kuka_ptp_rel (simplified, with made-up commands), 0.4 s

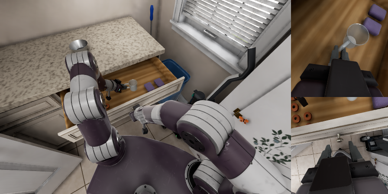R joints -60 -9 73 84 -78 8 91, 295 162 93, 37 37 -85, 71 -71 -1, 58. L joints 34 30 43 88 100 37 -153, 499 325 37, 62 -30 -72, -42 -91 1, 12. Torso joints 612. Camera 9 21 737, 53 15 -83, 28 -96 0

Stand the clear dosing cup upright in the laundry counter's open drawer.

L: PTP_REL {A1 0.01, A2 0.14, A3 -0.11, A4 -0.06, A5 -0.18, A6 -0.12, A7 0.16}
L: GRIP(34.6)
